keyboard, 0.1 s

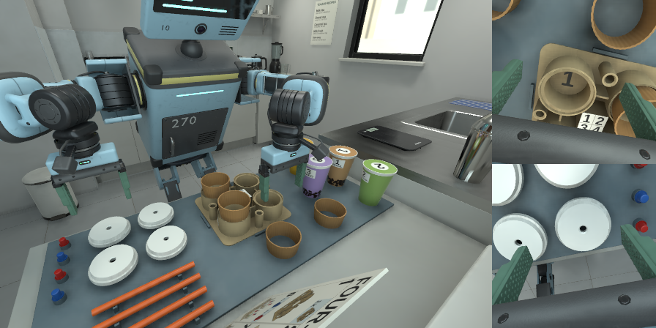R -320 307 391, 0 100 0, -84 0 -54, 94. L 95 322 463, 1 100 1, -84 2 -54, 103. Base. Camera 446, 0 48 88, 100 -1 0

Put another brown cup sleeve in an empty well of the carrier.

L> d24 f4 w3
